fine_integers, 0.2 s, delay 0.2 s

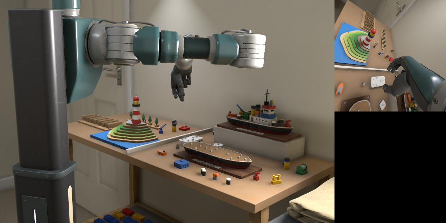R 516 -202 1004, 7 -10 -99, 88 48 1, 44, tips 15 17 124, 24 76 125, 6 76 125, -10 40 66, -21 40 59. Base. Camera -962 -595 1279, 94 28 -21, 29 -96 0
51617,-20244,100449,15423,26106,-803,4378,1475,1735,12417,2397,7602,12491,648,7622,12499,-994,3992,6596,-2118,3953,5908,0,0,0

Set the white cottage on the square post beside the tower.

48253,-29919,98647,11850,26899,-729,4337,1485,1781,12419,2402,7616,12492,642,7579,12493,-1000,3984,6596,-2088,3957,5913,12,7,2
